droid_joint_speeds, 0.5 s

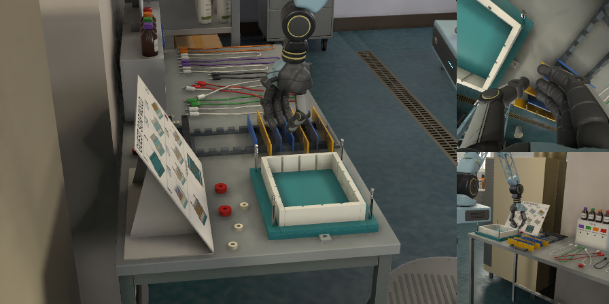R joints -38 36 -20 123 18 21 51, 580 170 1004, 8 -7 -99, 68 -72 11, 12, tips 0 -19 176, 30 17 178, 0 16 178, -30 17 178. Torso joints 664. Base. Camera 570 1829 1736, 9 -89 -44, -100 -9 -2

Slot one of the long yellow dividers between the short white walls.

[0.57, -0.03, 0.29, 0.01, -0.12, -0.18, -1.27, 0.92, 0.000, 0.000, 0.000, 0.000, 0.000, 0.000, 0.000, 0.000, 0.000, 0.000, 0.000, 0.000, 0.000, 0.000, 0.000, 0.000]
